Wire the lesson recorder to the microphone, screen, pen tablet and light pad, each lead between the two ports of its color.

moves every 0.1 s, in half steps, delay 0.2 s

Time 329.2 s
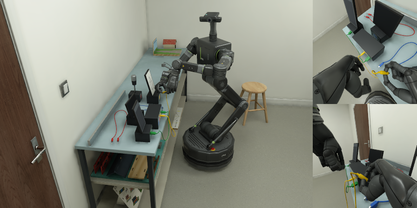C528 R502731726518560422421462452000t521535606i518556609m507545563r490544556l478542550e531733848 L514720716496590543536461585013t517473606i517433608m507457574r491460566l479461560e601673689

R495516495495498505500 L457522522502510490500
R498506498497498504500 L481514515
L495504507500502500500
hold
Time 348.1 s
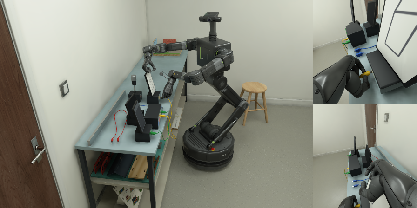C528 R484698760549574455433499425008t518530606i518564608m506543574r490540566l478538559e504682871 L502758760463593506515500599001t518465606i519444608m506454562r489457556l478458550e567697720

R504528499 L498496500
R504528499r500501501
R504530499 L496498499500498500500t502488494i502511493
R504530499r501502502 L494500499t503486492i503514491
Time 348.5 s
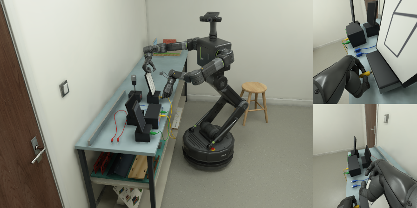C528 R484699760547575455433497426008t518530606i518564608m506543574r490539565l479539560e504683871 L502758760463593506515500599001t518465606i519444608m506454562r489457556l478458550e567697721

L492500498t503483490i503516489
L494500499t504481488i504518487
L494500499t504479487i504520486
R503530496 Lt505477484i505522483
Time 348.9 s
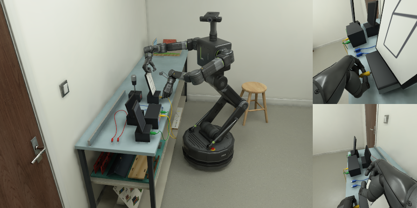C528 R484699760546576455433496426008t518530606i518564608m506543574r490540565l479539560e504683871 L501758760463593505514500599001t517465605i519443608m506454562r489457556l478458550e566697721

Rr500502503
hold
hold
Rl500499500
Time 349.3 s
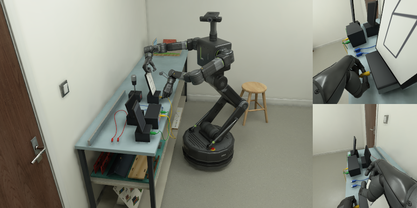C528 R484699760546576454433496426008t518530606i518564608m506543574r490540565l479539560e504683871 L501758761463593505515500599001t517465605i518443608m506454562r489457556l478458550e566697721

R503532496r500501503 L494500497500496500500
R503540496 L492498500500490500500
R503544494 L489498502500486500500
R505544495r500502503 L487498504500486500500
L485498501
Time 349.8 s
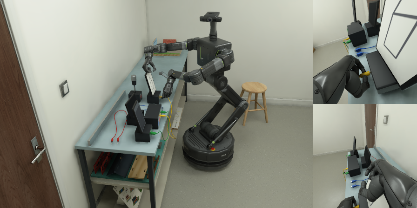C528 R484699760546576454433496426008t518530606i518564608m506543574r490540566l479539560e504683871 L501758761463593504511500599001t517464605i518443608m506454562r489457556l478458550e566697723

Rl500501499
L486498499
hold
Rr501501503l501500500
hold
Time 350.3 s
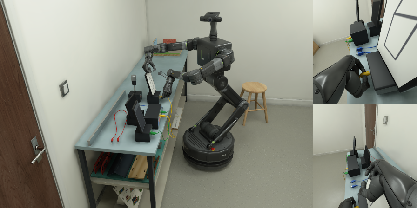C528 R484699760545577454433495426008t518530606i518564608m506543574r490540566l478539559e504683872 L501758762463593502506501600000t517464605i518443608m506454562r489457556l478458550e565698725

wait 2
R507548493 L486496497500504502500
R507552493e501518496 L482496499500508502500
L477496502502504500500
L475496503502498500500
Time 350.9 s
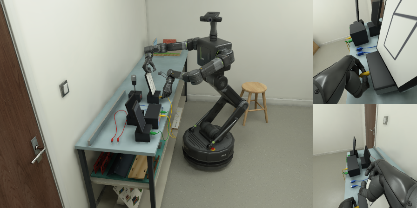C528 R484699760544577454433494426008t518530606i518564608m506543574r490540566l479539559e504683872 L501758762463593502508501600000t517464605i518443608m506454562r489457556l478458550e565698725

L477496504
Lt505478485i506523482e492490511
R507552493l500499500
hold
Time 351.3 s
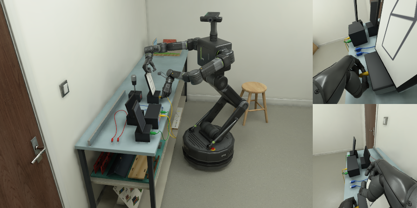C528 R484699760544577454433494426008t518530606i518564608m506543574r490540566l479539559e504682872 L500758762463593502507500600000t516464605i518443608m506454562r489457556l478458550e564698725

hold
R505524497502498492500l501500500 L494496499502508502500t505482488i505520486
R502500498500500498500 L502498498501516504500t502492496i502509495
R502490498500500498500 L505498497499522504500t499500500i500500501
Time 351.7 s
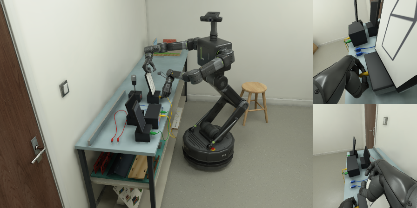C528 R484699760544577454433494426008t518530606i518564608m506543574r490540566l479539560e504682872 L499758762463593503508500600000t515464605i518443608m506454562r489457556l478458550e564697725

R504482499 L504498499499522504500t499501499i500499500
R506482501r500500499l499500500 L504496501501518504500t499502500i499498500
R506486501 L504498501502512502500t500502499i500498499
Rr500499498 Lt500505500i500494499m500500501r500501501l500500501
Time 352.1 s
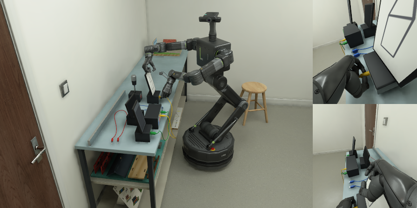C528 R483697760543578454433494426008t518530606i518564608m506543574r491541569l479539560e504681873 L499758762461591508522500598002t515466606i518441609m506454562r489457556l478458550e567696720

L502500498500502500500t501504500i499494499m500501505r500502504l501502504
Lt502502501i500496500m500501506r500501503l501503504
Li499500500m500500506r500501506l501501503
L504498501i500501500m500500506l500500502
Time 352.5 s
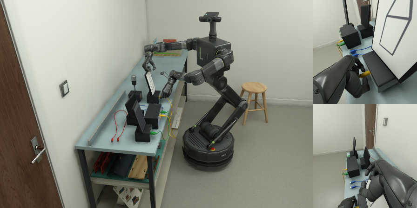C528 R484696760544577454433494426008t518530606i518564608m506543574r491540567l478539560e504680873 L499758762460591511526500597010t516470605i518435608m506455565r490458558l478460553e568696719

Lm500501505
L502498500m500500502r500500502l500500502
Lm500500502r500500502
Lm500500502l501500502
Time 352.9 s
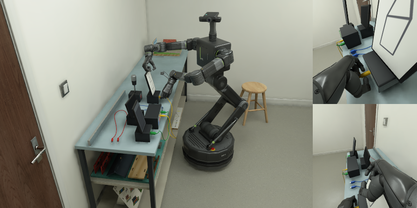C528 R484696760544577454433494426008t518530606i518564608m506543574r491540567l478539560e504680872 L500758762460591511526500597009t517470606i517435608m506456572r490459563l478460556e568696719

Lr500500502
Ll501500502
Lr500501501
hold
L504496499l500501501
L506490499
R502494500 L509474498500500502500
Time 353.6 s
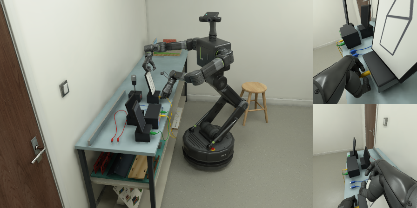C528 R484696760544577454433494426008t518530606i518564608m506543574r491540567l478539560e504680872 L500758762460591511526500597008t517470606i517435608m506456574r490460566l479461559e568696719

R504488499 L513456496e500474488
R504482499 L519442496e501466484
R504478499 L525436495e503464482
R502480500 L521448496
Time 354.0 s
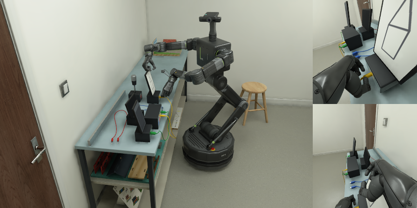C528 R484695760544577454433494426008t518530606i518564608m506543574r491540567l478539560e504680872 L502750761459591510526501597008t517470606i518435608m506456574r490460566l478461560e568692716

L513472498
R502496500 L504492499
hold
hold
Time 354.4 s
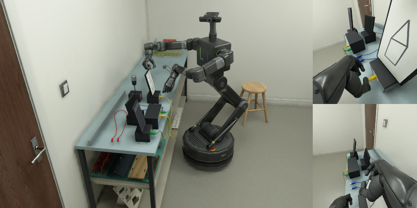C528 R484692760544577454433494426008t518530606i518564608m506543574r491540567l478539560e504679872 L505744761459591510526500597008t517470606i518435608m506456574r490460566l478461560e569688714

hold
Rt500497504i499504506m500500504
Rt500487514i497517515m499502519r499499513l501499505
Rt501471518i499531516m498523542r498508537l501501527
Rt499468513i502534509m498555545r496544553l497525546
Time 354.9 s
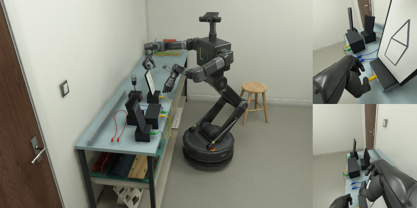C528 R484692760544577454433494426009t518529607i517565609m506543575r491540567l478539560e504679872 L504744761460591510526500597008t517470606i518435608m506456574r490460566l478461560e569688714

Rt499473503i505520502m499553529r498561541l493558538
Rt497486499i503509499m500536509r499551517l492559517
Rt498492498i503504499m500518500r501528500l497536498
Rr500513498l500515495
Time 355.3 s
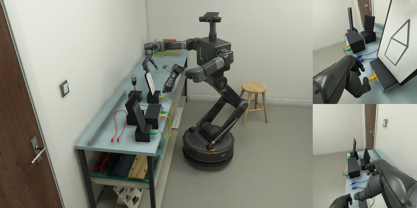C528 R484692760544577454433494426090t517493624i519602625m504594626r487588624l474577609e504679872 L505744761460591510526500597008t517470606i517435608m506456574r490460566l478461560e569688714

hold
Rr500503499l500504498
R502496502500502500500t500508501i500497501m500497500r500498499l499500500
R495488515496508499500t500513501i500492501m500491500r500492500l500496502
